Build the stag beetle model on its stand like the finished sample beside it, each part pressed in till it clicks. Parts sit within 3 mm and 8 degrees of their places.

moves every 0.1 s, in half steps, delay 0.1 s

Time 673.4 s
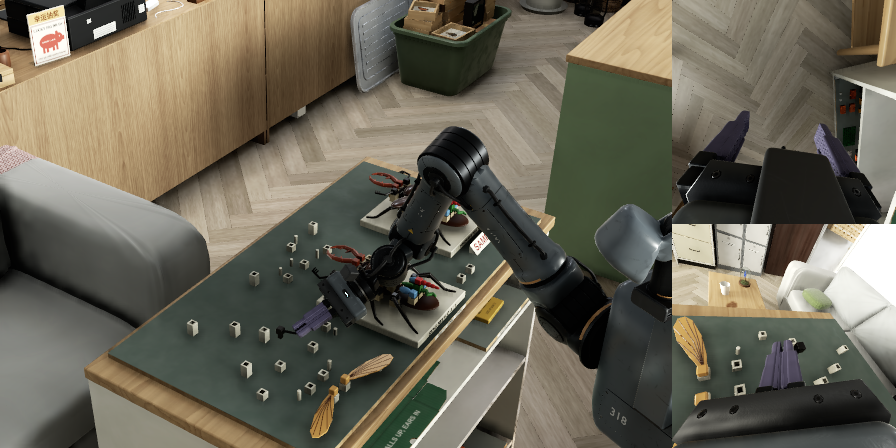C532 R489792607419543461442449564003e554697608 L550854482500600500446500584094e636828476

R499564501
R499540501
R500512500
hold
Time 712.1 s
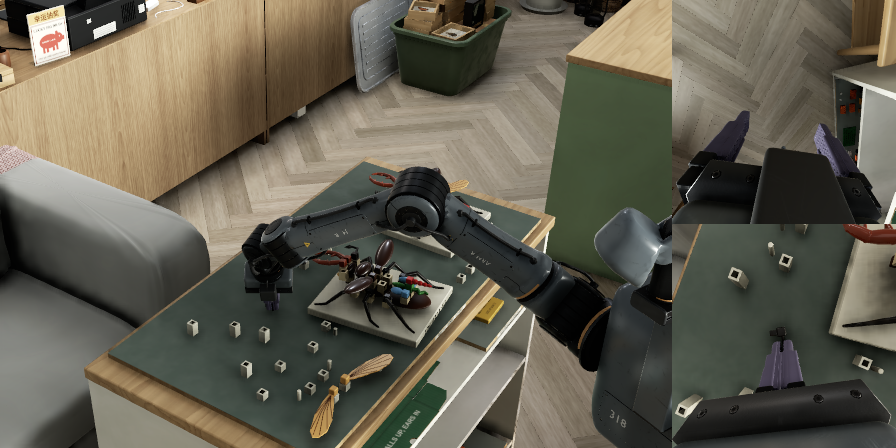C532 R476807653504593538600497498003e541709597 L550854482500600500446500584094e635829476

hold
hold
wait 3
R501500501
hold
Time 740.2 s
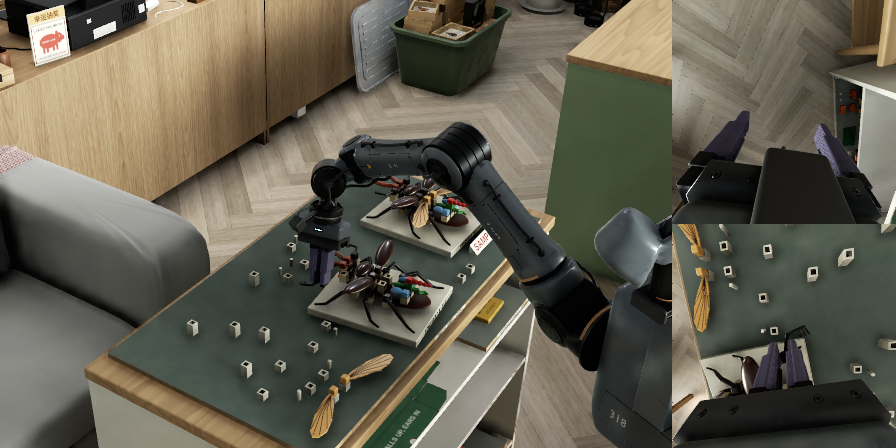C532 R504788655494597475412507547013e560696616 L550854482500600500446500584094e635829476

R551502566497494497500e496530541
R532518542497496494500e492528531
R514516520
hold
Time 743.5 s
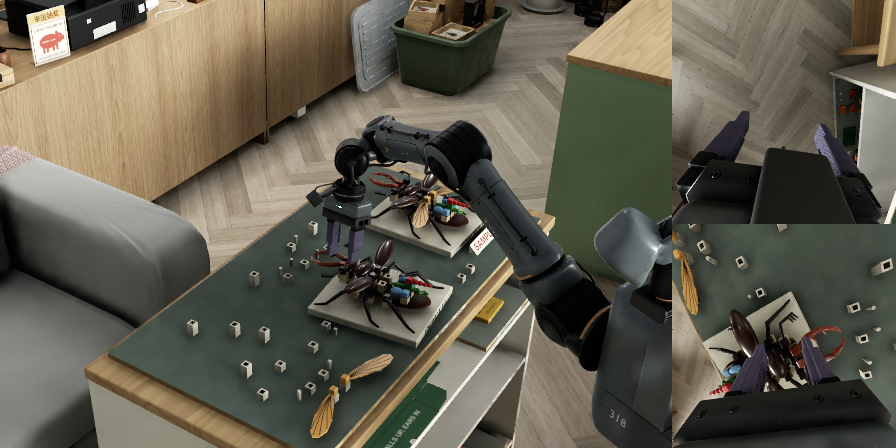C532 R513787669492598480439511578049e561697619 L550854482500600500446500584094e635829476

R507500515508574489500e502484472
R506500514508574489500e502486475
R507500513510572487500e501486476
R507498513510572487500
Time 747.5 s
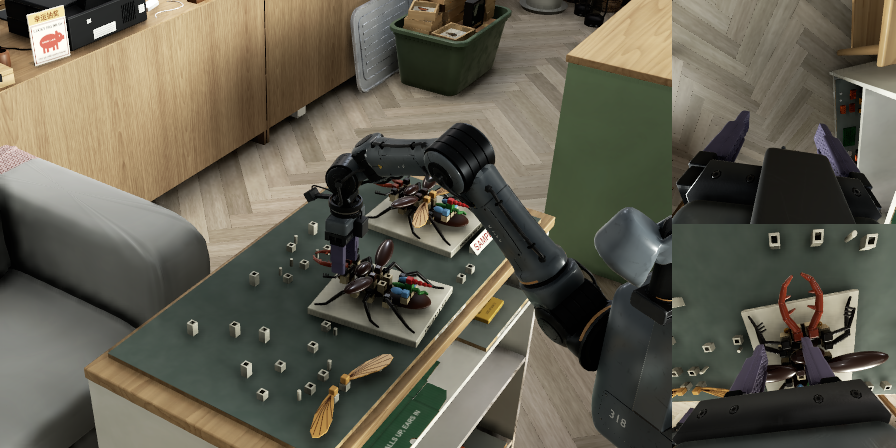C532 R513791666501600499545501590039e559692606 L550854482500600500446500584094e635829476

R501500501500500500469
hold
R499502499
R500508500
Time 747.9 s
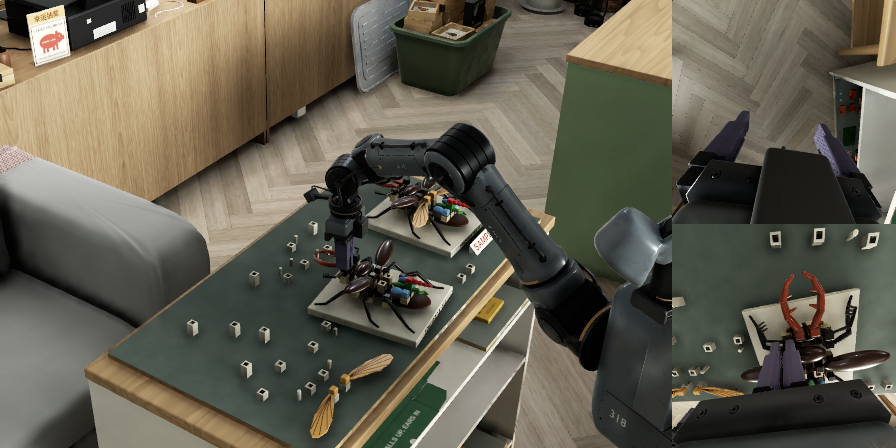C532 R513791666501600499545501590000e559692606 L550854482500600500446500584094e635829476

R501514501
R500522500
R499526499
R499530496
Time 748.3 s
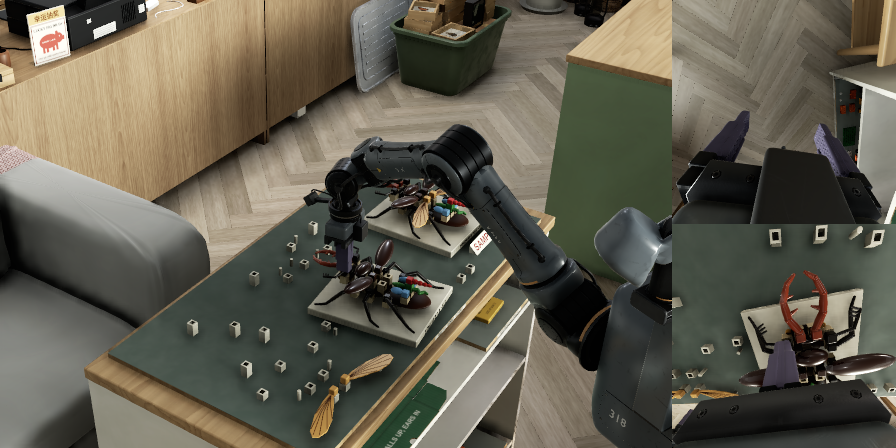C532 R513794666501600499544501590000e557694606 L550854482500600500446500584094e635829476

R500538497499500501500
R501540499
R504538501
R506536503
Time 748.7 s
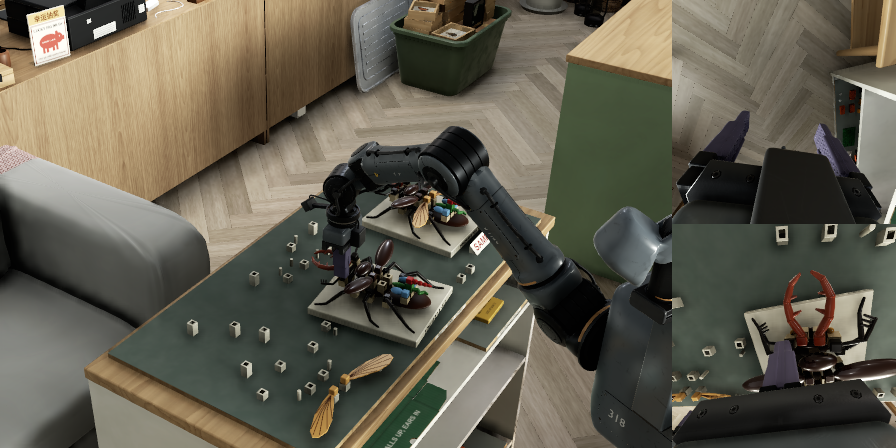C532 R512795664500600498544501590000e556694606 L550854482500600500446500584094e635829476

R507532507
R509516508
R510498510501500499500
R510484513
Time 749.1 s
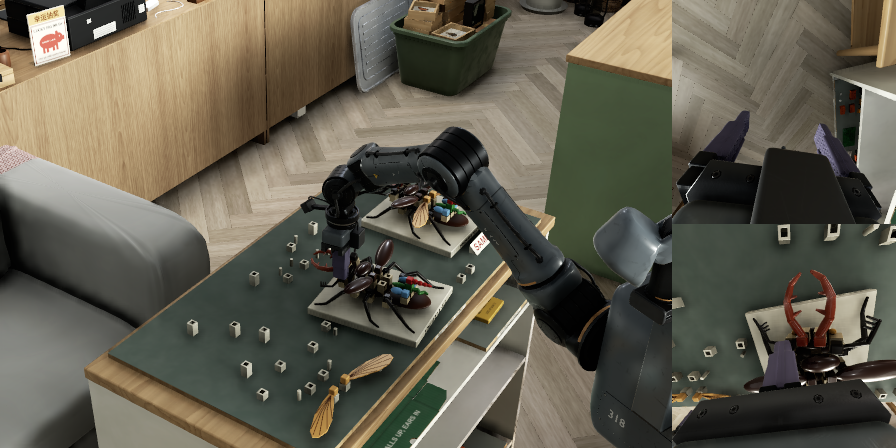C532 R512795664500600498544502590000e557694606 L550854482500600500446500584094e635829476

R509476511503500500500
R504482504
hold
R499498499
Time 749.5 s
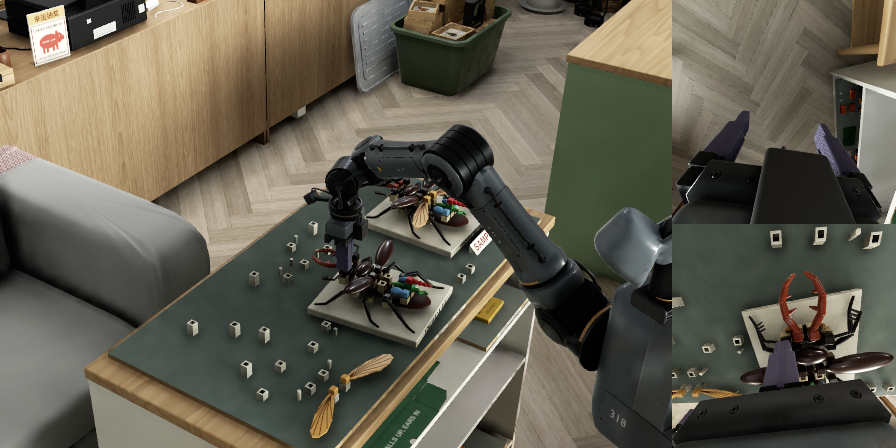C532 R513791666500600499544500590000e558693605 L550854482500600500446500584094e635829476

hold
R503498506e507498507
R515492531
R528486558
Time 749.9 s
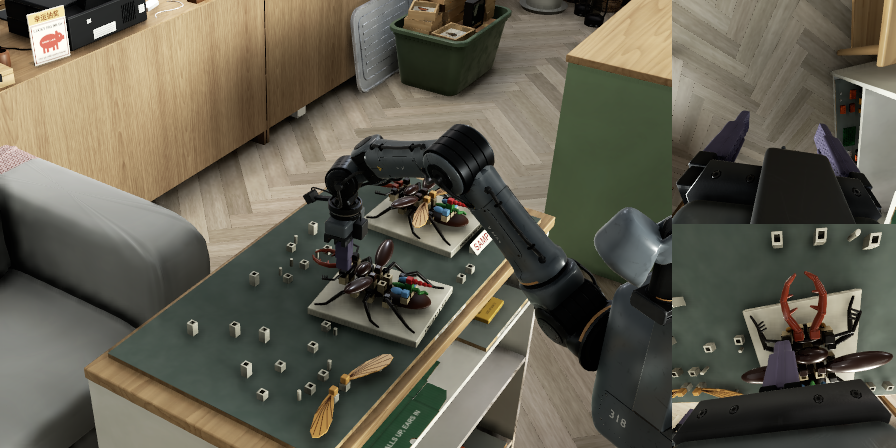C532 R514791667500600499544500590000e559693607 L550854482500600500446500584094e635830476

R534488572
R532498565
R519508538500502500500
R506516511
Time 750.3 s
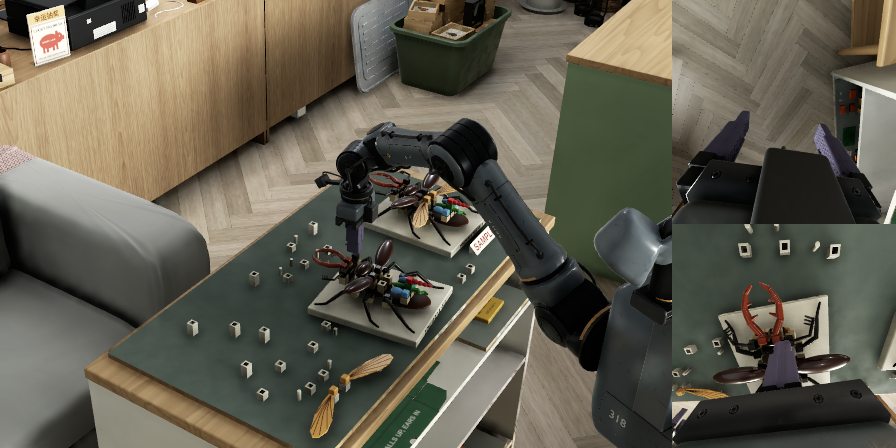C532 R520789681500600499545500590000e561695615 L550854483500600500446500584094e635830476

R500524503
R501528504
R503532506503500500500
R503538503
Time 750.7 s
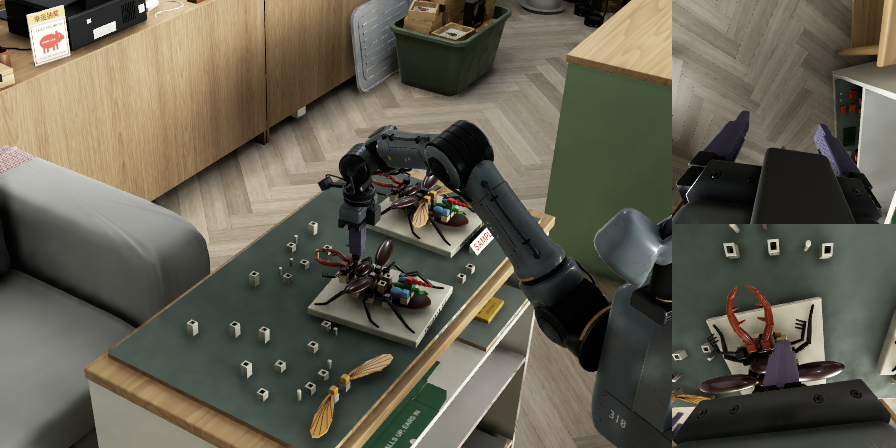C532 R521793683500600500545500589000e559697616 L550854483500600500446500584094e635829476

R503538497
R503536494
R501534493
R500528492
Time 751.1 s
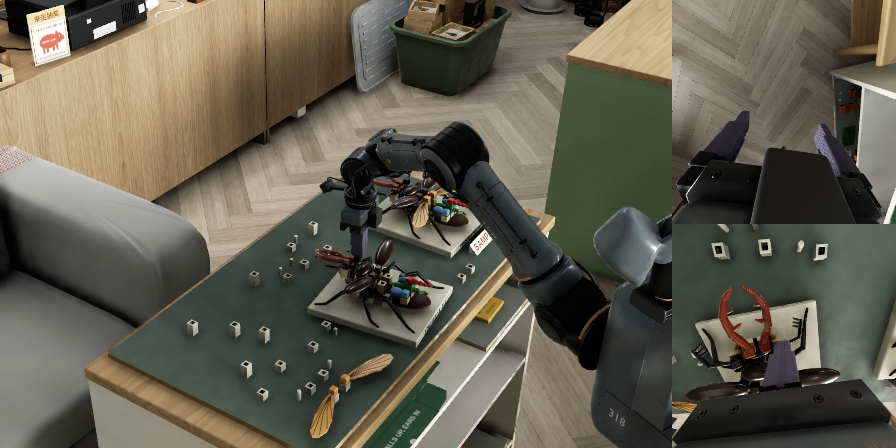C532 R522796684501600501545499589000e558698617 L550854483500600500446500584094e635829476

R498512487
R496494485497500500500
R496478485
R497470486
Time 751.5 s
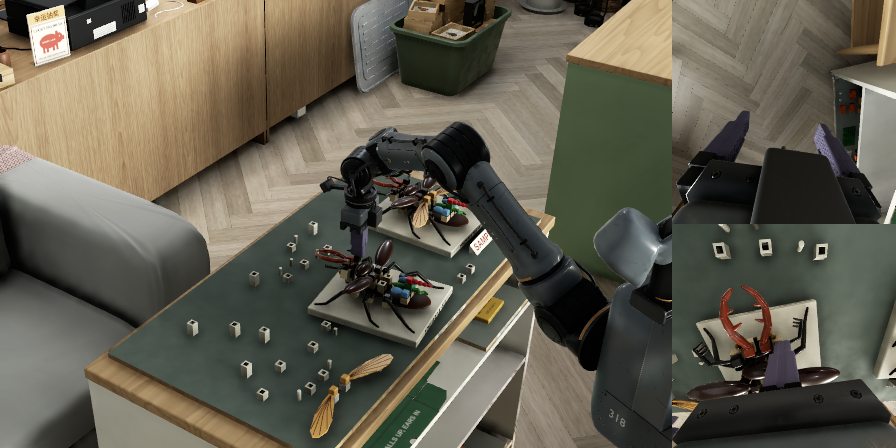C532 R521794684501600500545499589000e559697617 L550854483500600500446500584094e635830476

R497476494
hold
hold
hold
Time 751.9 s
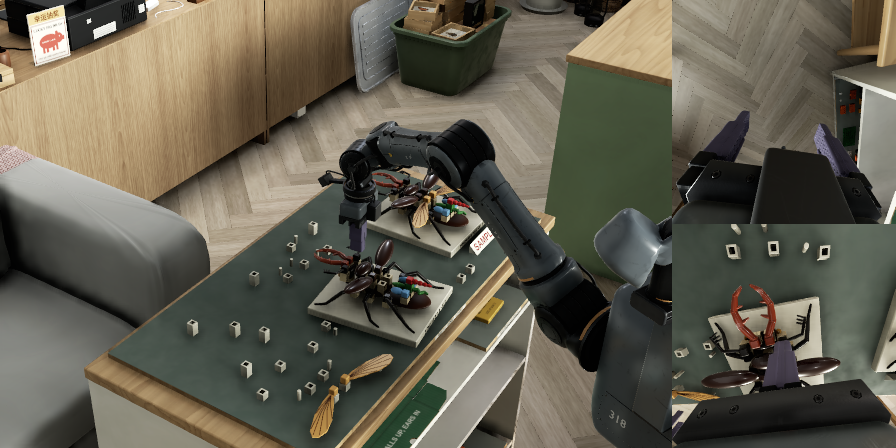C532 R521790682501600500545500589000e561695615 L550854482500600500446500584094e635830476

R487502468499500501540
R475504442499500501540
R480504458500500500540
R493502485500500500540
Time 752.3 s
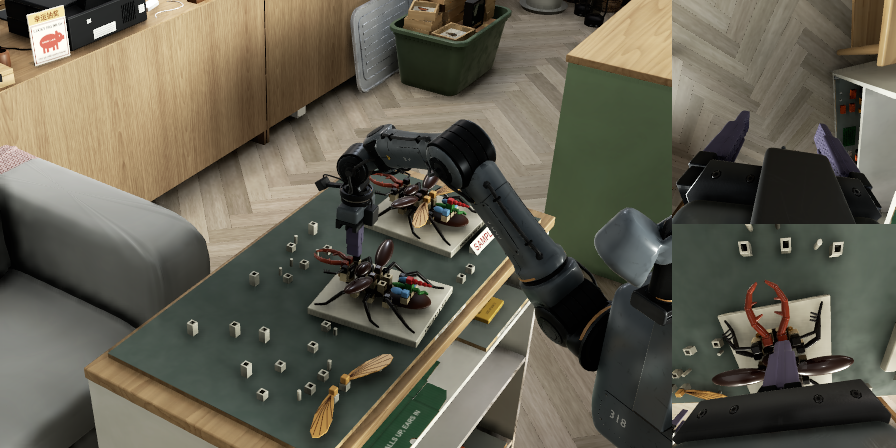C532 R518790676500600499545501590000e560694611 L550854482500600500446500584094e635829476

R500500500500500500534
hold
hold
hold
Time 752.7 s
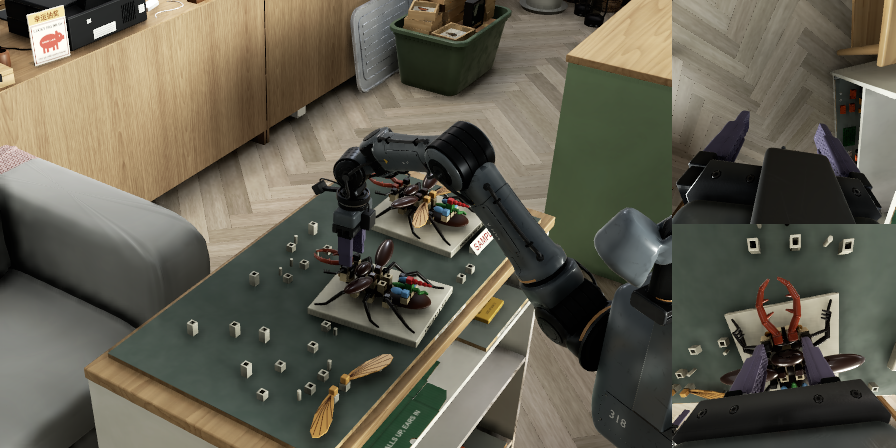C532 R517791674500600499545500589049e559694610 L550854482500600500446500584094e635830476

R501506501
R501512504
R501520504
R500526500
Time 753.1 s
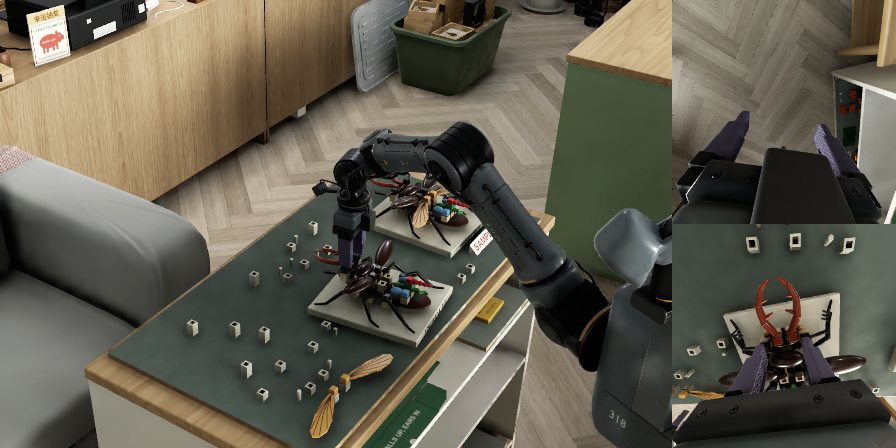C532 R517792674500600499545501590049e559695611 L550854482500600500446500584094e635829476

R503534500
R507542498501500499500
R508544497
R508540497e492512506
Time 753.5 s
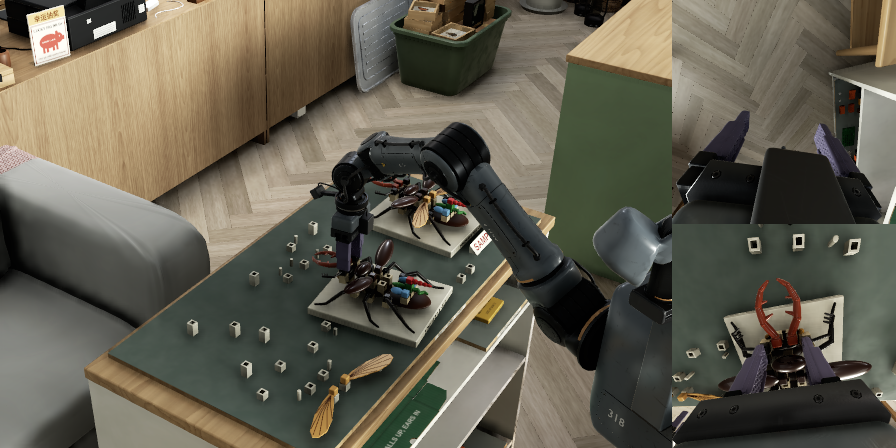C532 R516793674500600499544501590050e558695610 L550854483500600500446500584094e635829476

R504504496500500500500
hold
hold
R500504500
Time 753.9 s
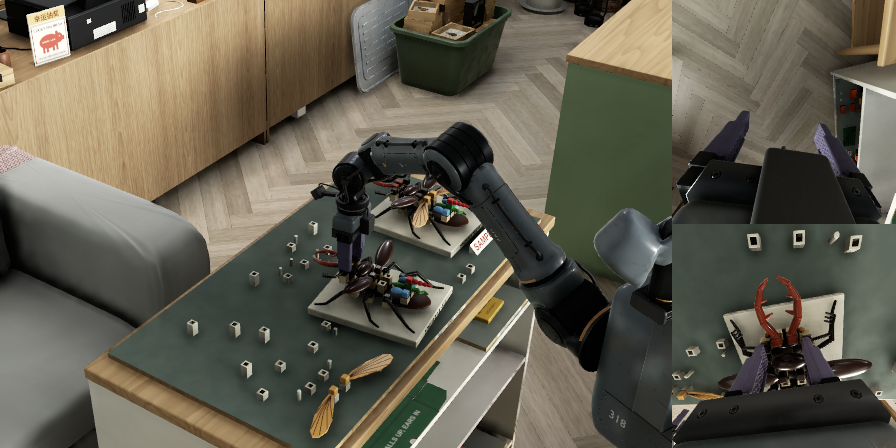C532 R517793673500600499544501590049e559695611 L551854482500600500446500584094e635830476

hold
hold
R501502499
R501500499
R501496499
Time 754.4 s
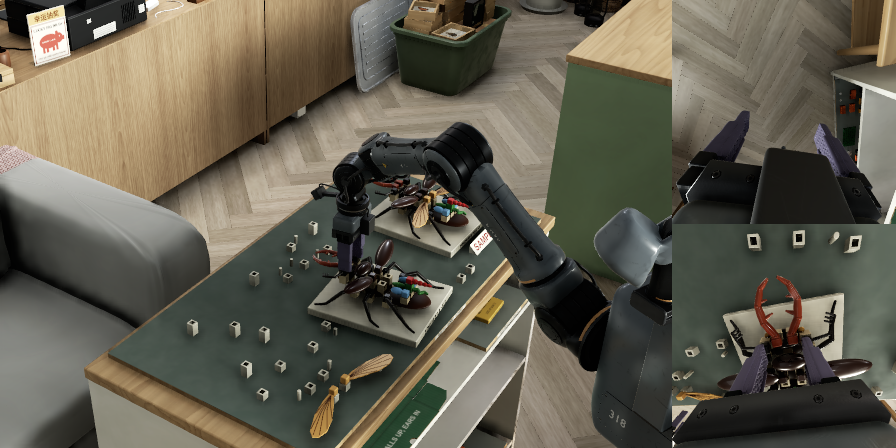C532 R517793673500600499544501590049e559694610 L550854482500600500446500584094e635830476

R500490500
R500484500
R501478501
R501480501
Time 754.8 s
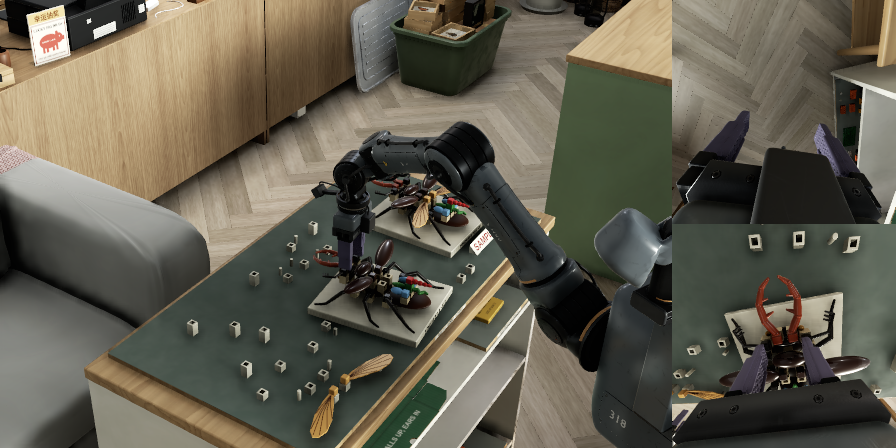C532 R517791673500600499544501590049e560693610 L550854482500600500446500584094e635829476

R500488500
hold
hold
R498492462500502500473
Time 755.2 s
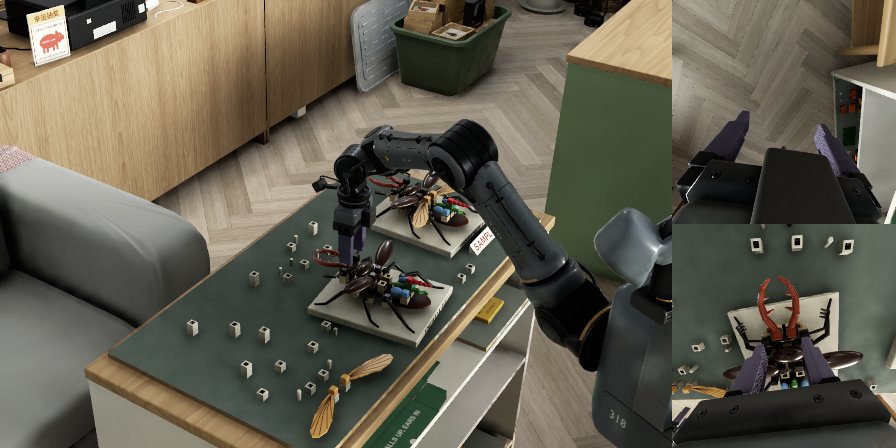C532 R517789673500600499544501590049e561693610 L550854482500600500446500584094e635829476

R496484421501504501500
R496488395501504501500
R494498386500506500500
R495502384499506499500
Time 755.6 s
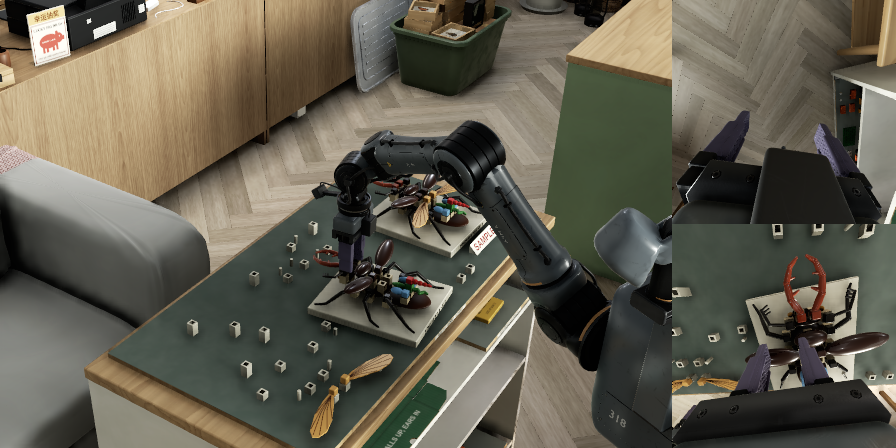C532 R517786656499600500547500589026e563686593 L550854482500600500446500584094e635829476

R495500384499506499500
R495500384500506500500
R494502383500506500500
R494502383499504499500
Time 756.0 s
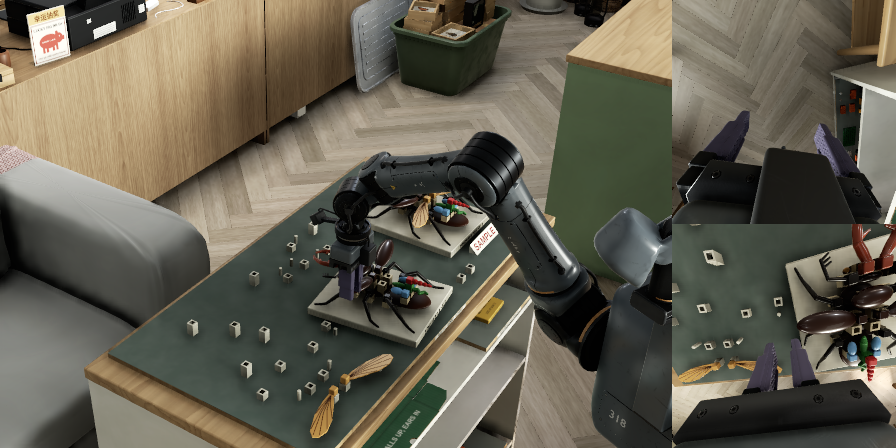C532 R515787630499600500551500586022e568683575 L550854482500600500446500584094e635829476

R495500384499504499500
R495502387499506501500e535490450
R496508398499506501500e525498449
R497526428e496516452
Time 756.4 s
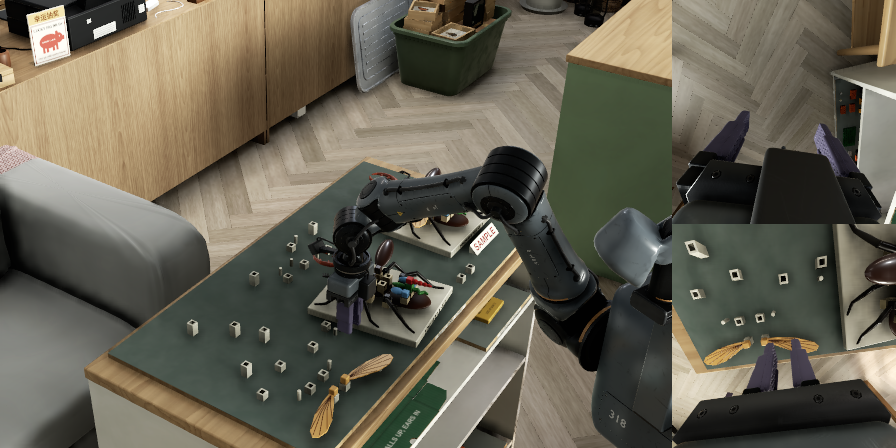C532 R514787604499600500554501584022e574682562 L550854482500600500446500584094e635829476

R499544460499502499500e477524469
R498556484e466522489
R499560499e463522501
R500538500
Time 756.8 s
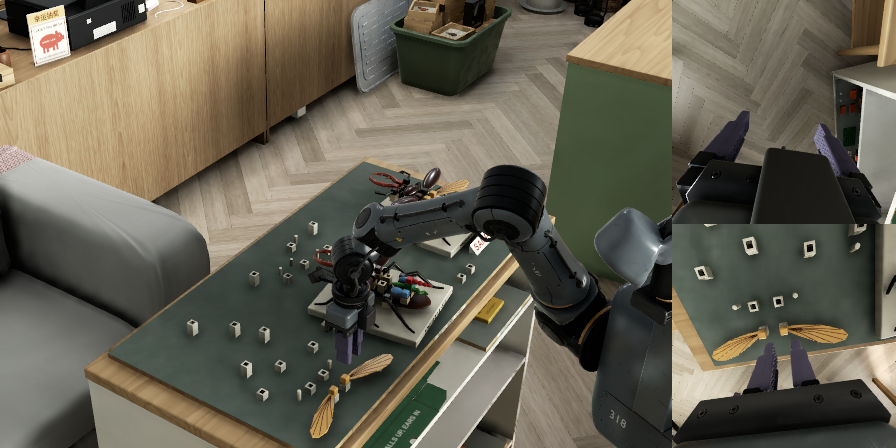C532 R514797597500600500555500583022e568687558 L550854482500600500446500584094e635829476

R500512500
hold
hold
hold
hold
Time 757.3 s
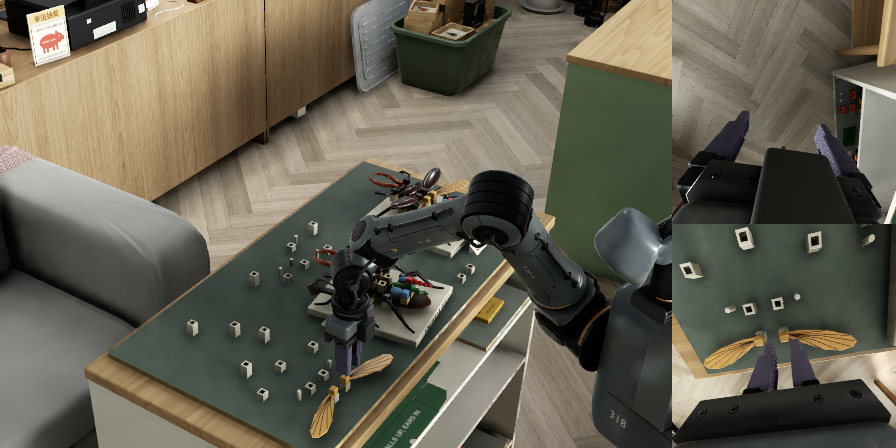C532 R514801597500600500555501583022e567688558 L550854482500600500446500584094e635829476

R500514503497500497500
R500528503494500494500
R499532501
R499530499
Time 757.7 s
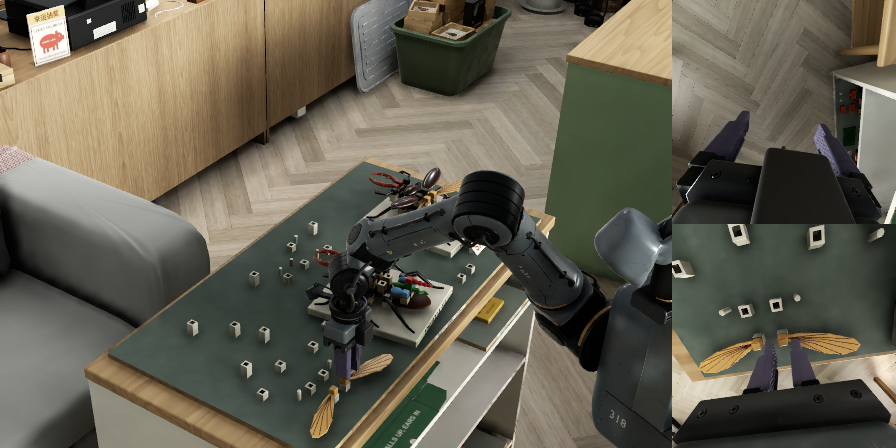C532 R514805597502600497555501583022e562690560 L550854482500600500446500584094e635829476

R501524499
R501516499
hold
hold
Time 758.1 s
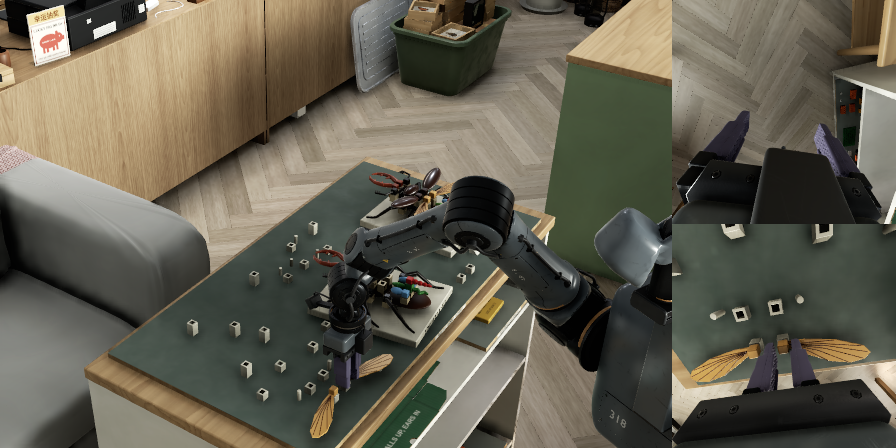C532 R514809597502600497555501583022e560692560 L550854482500600500446500584094e635829476

R499500501499500501478
R500500500
hold
hold
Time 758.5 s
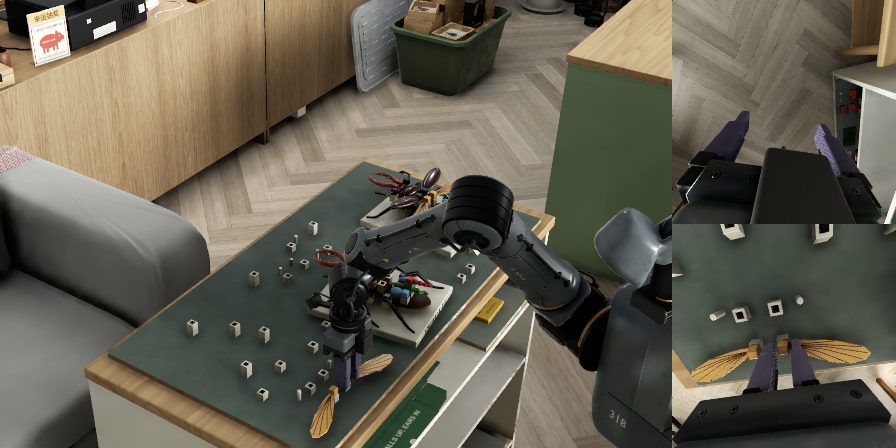C532 R514809597501600496555502583014e560691560 L550854482500600500446500584094e635829476

hold
hold
R500498500
R500492500
R500484500
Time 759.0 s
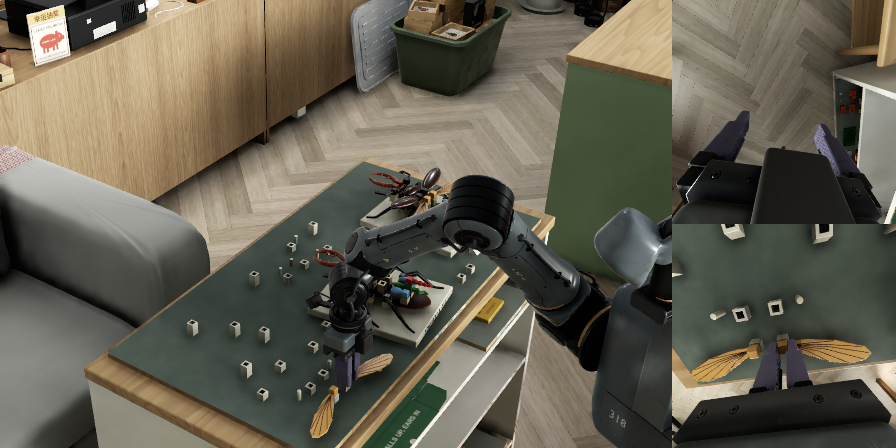C532 R514808597501600496555502583013e561691560 L550854482500600500446500584094e635829476

R500476500
R500472500
R500482500
hold
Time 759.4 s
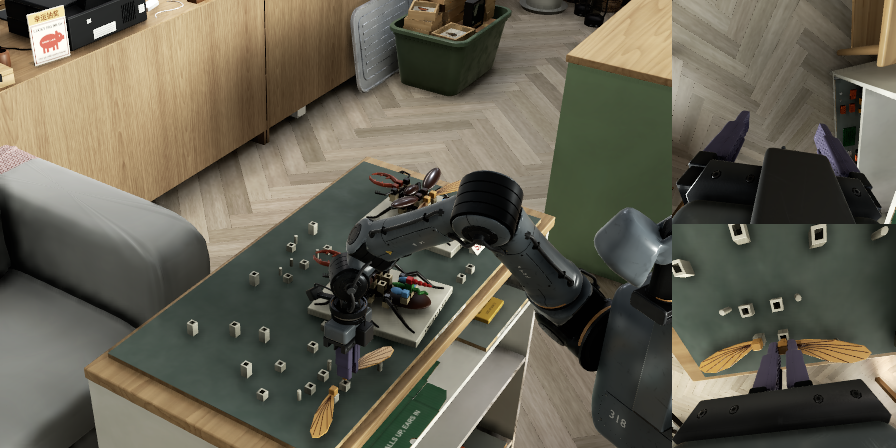C532 R514804597501600496555502583013e564689560 L550854482500600500446500584094e635829476

hold
R515478545501498499500
R530458590501496499500e509480539
R534452608500494500500
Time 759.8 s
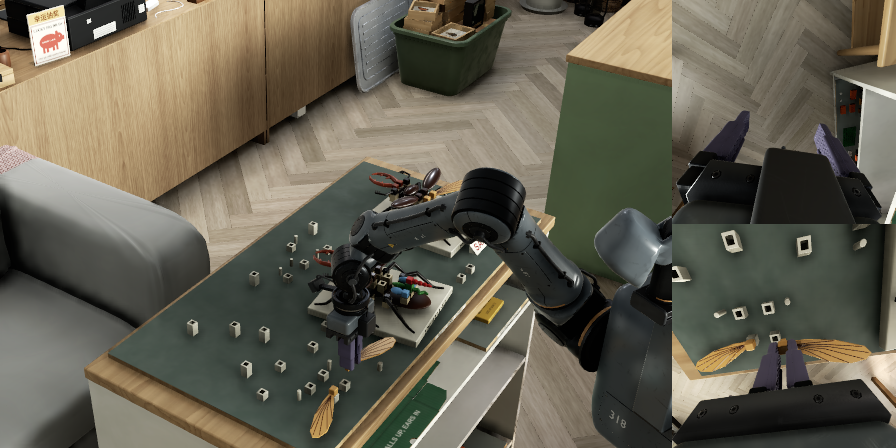C532 R517799606502600497554502584013e565687564 L550854482500600500446500584094e635829476

R537452608500494500500
R536452604500496500500
R534452603500496500500
R534452606501494499500
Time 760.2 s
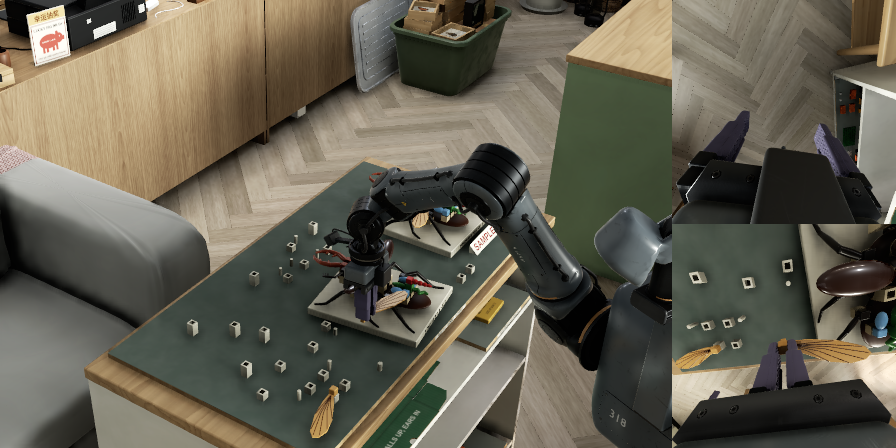C532 R524790627502600496551502586013e566684572 L550854482500600500446500584094e635829476

R534452606503494500500e511490555
R534452606501494501500e512492559
R536452604500494500500e511496563
R534456600
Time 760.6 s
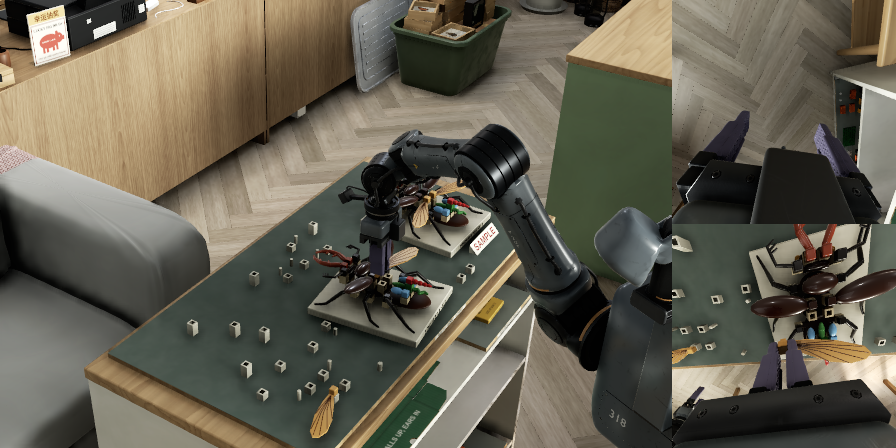C532 R533777653502600497546502589013e569682588 L550854482500600500446500584094e635829476

R531466591501496499500e501506557
R522496566e481518537
R512530534501498501500e471522522
R504554510
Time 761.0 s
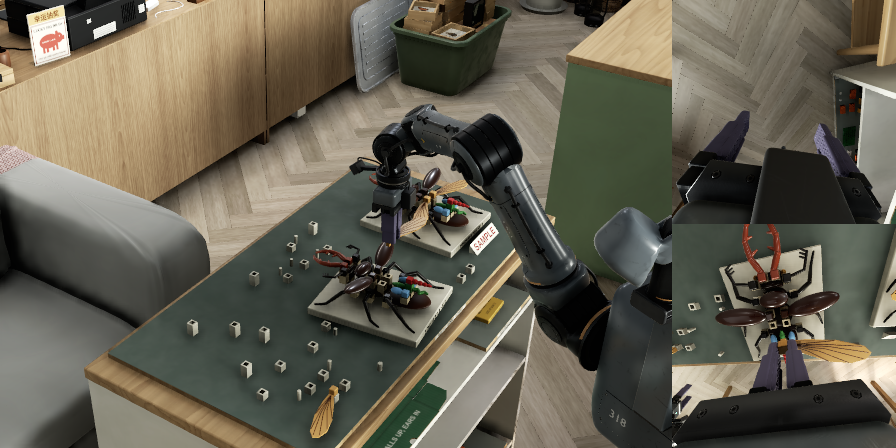C532 R538775668502600497545501589013e568684597 L550854483500600500446500584094e635829476

R501564501503500500500
R501570499
R500564497
R500540497
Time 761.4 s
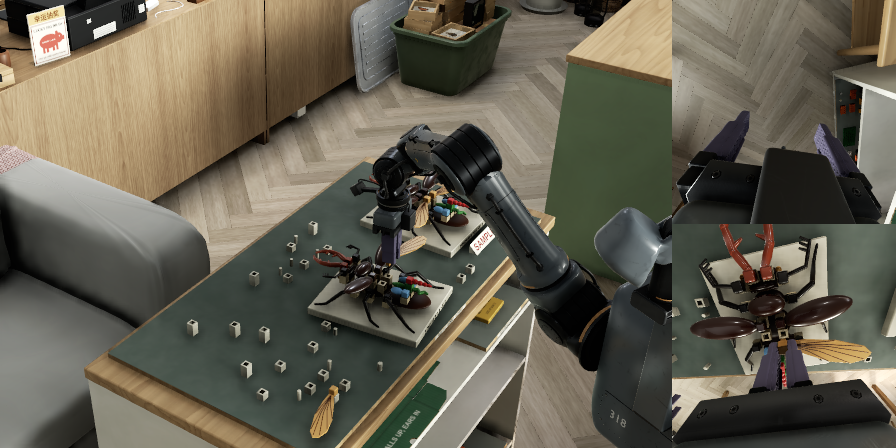C532 R538791668502600498544501590013e559690599 L550854482500600500446500584094e635829476

R500512500
hold
hold
R500504500500500503500
R501508499
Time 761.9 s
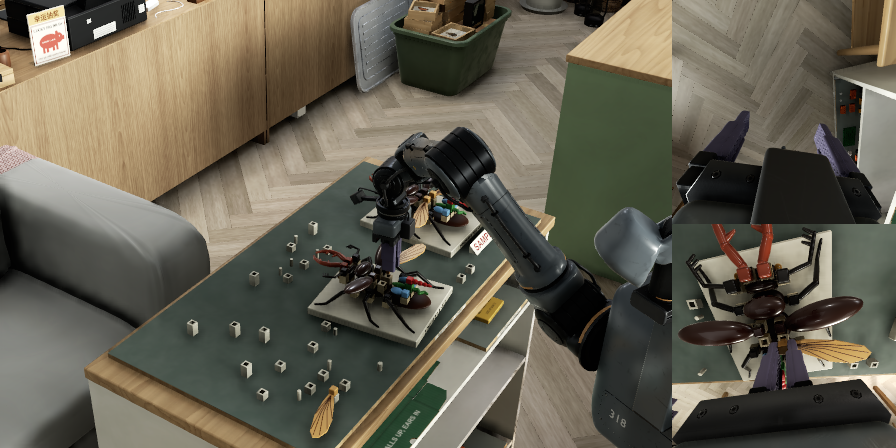C532 R538792668502600499544501590013e558691599 L550854482500600500446500584094e635829476

R501510499
R500512500
R499512501
R500514500
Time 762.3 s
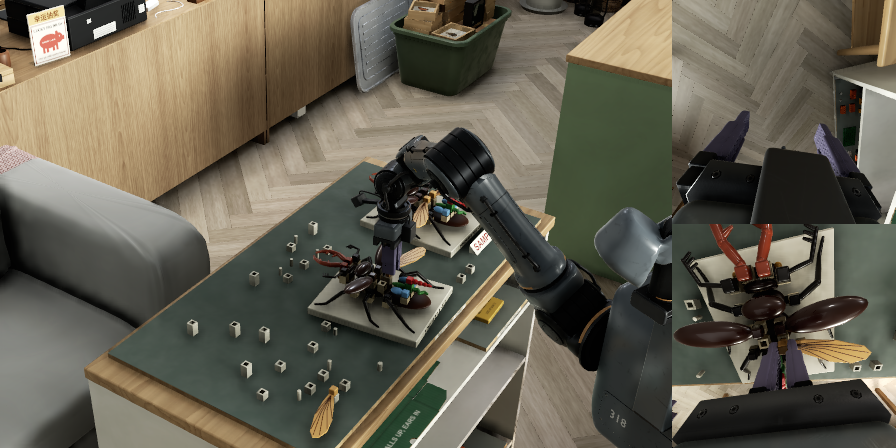C532 R538795668500600499545501590013e557692600 L550854482500600500446500584094e635829476

R500526500
R500534497
R500534497
R503532497497500500500
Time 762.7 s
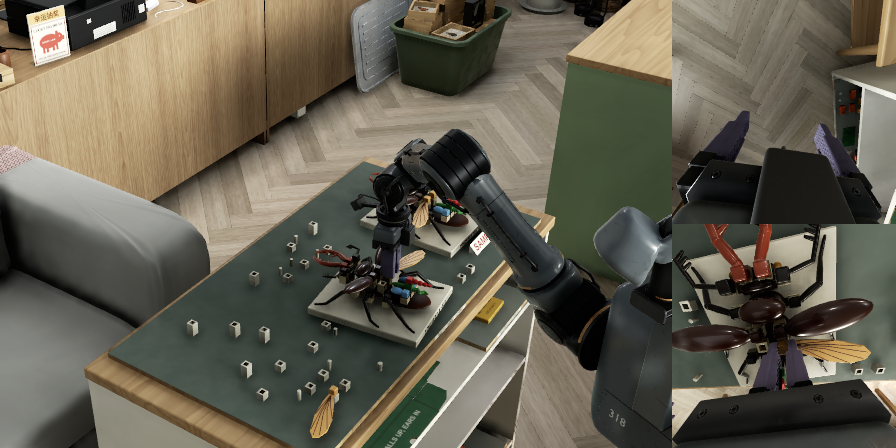C532 R538796668501600499544501590013e556693600 L550854483500600500446500584094e635829476

R501516499
R501500499500500500500
R501496499
hold
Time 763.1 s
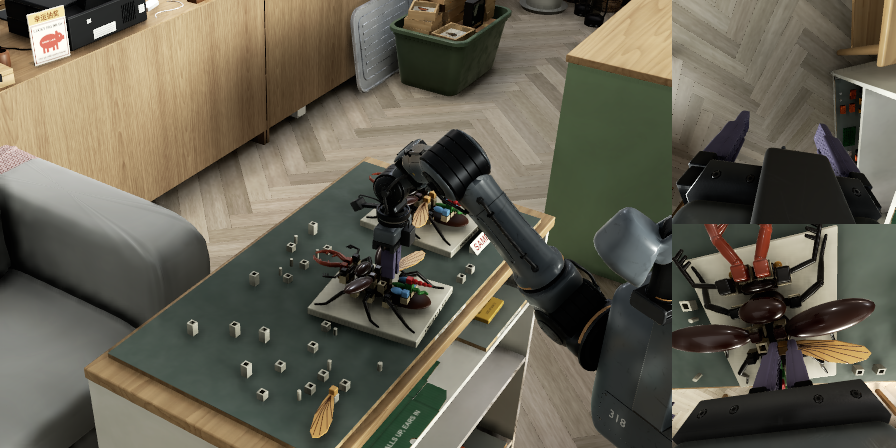C532 R538797668500600499544501590013e556693600 L550854482500600500446500584094e635830476

R500494500
hold
hold
R500498500
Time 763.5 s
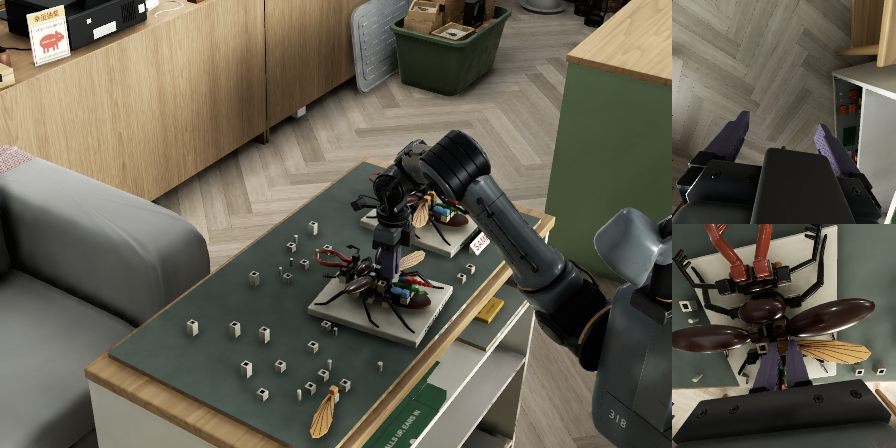C532 R538797668500600499544501590013e556693600 L550854482500600500446500584094e635829476

R500500500500500500510
hold
hold
hold
R499496499
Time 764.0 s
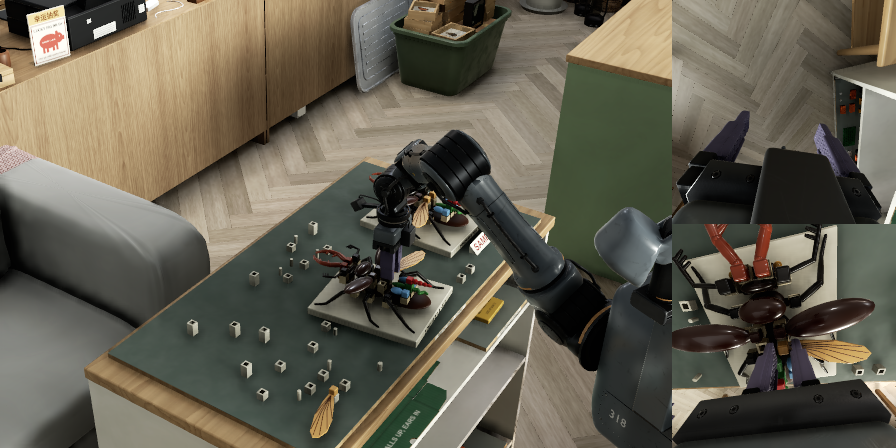C532 R538797668500600499544501590023e556693600 L550854482500600500446500584094e635829476

R500470500
R499444499e529474487
R494436486
R490446468
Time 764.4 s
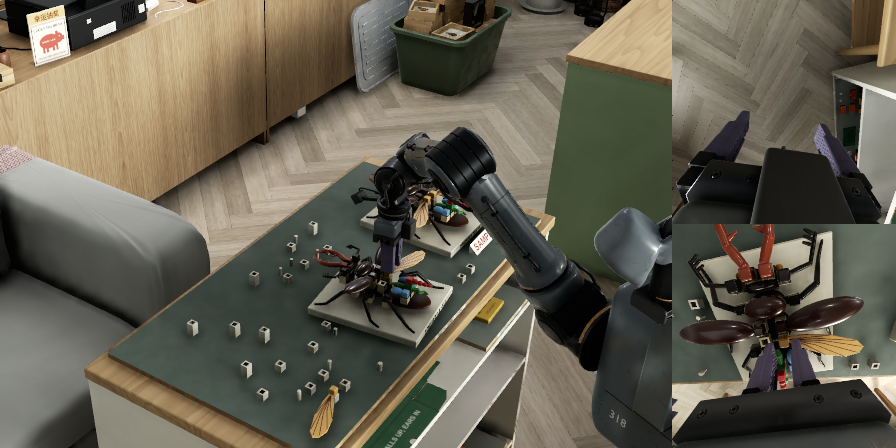C532 R538790668500600499544501590023e559690599 L550854482500600500446500584094e635829476

R475480431501502501500
R462512399501504501500
R459526385501504499500
R459528385501504499500
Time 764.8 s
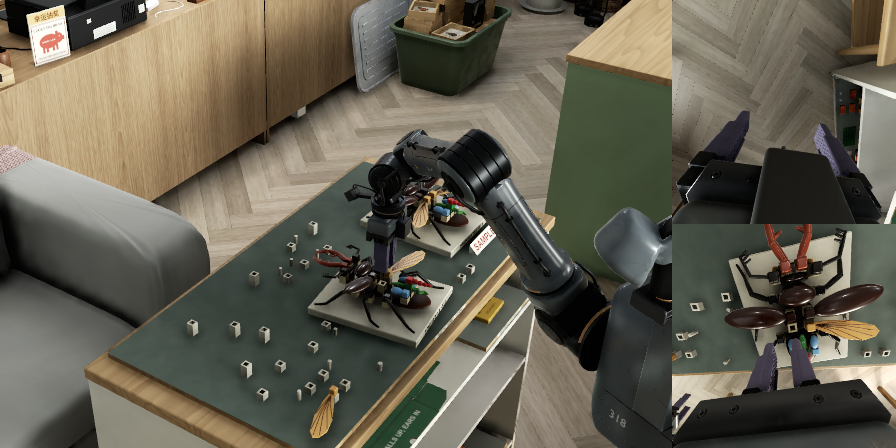C532 R531786650500600500546500589023e561687581 L550854482500600500446500584094e635829476

R457526386501504501500e507500426
R457526386501504501500e513500432
R457526386500504500500
R457528386500504500500
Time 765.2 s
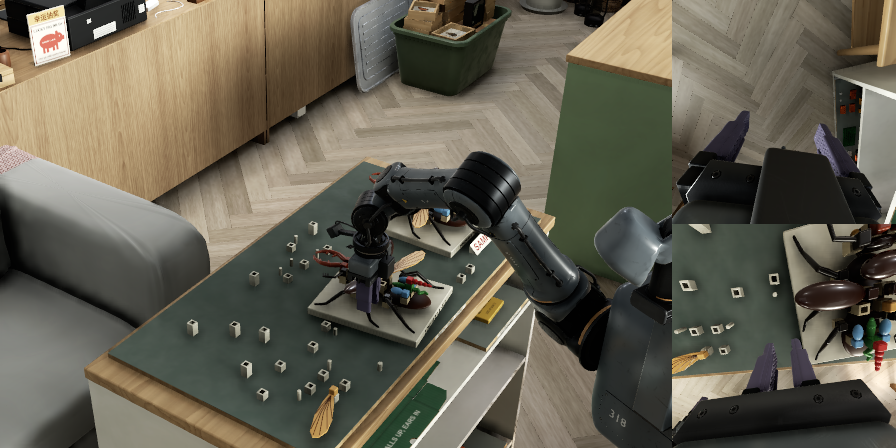C532 R522792625500600502549499587023e563688565 L550854482500600500446500584094e635829476

R457526386501504501500
R457526386
R457526386501502501500
R460524395501504501500e509512462
